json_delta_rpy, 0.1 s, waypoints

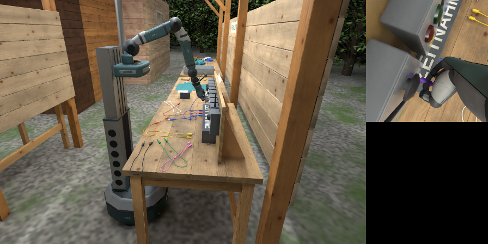R 583 189 1006, 44 65 -62, -1 -68 -73, 0, tips 18 36 105, 18 57 107, 6 45 62. Base. Camera 552 -1512 1509, -8 92 -39, 100 9 1

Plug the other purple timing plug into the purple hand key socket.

{"arm": {"position": {"x": 17.3, "y": 2.3, "z": 2.8}, "rotation": {"roll": 0.3, "pitch": 0.1, "yaw": -0.4}, "thumb": {"thumb_x": 3.6, "thumb_y": 22.5, "thumb_z": -13.9}, "index": {"index_x": 5.7, "index_y": -23.0, "index_z": -16.9}, "middle": {"middle_x": 0.0, "middle_y": 0.0, "middle_z": -0.1}}, "base": {"forward": 0.4, "left": 0.0, "turn_left": -0.1}}
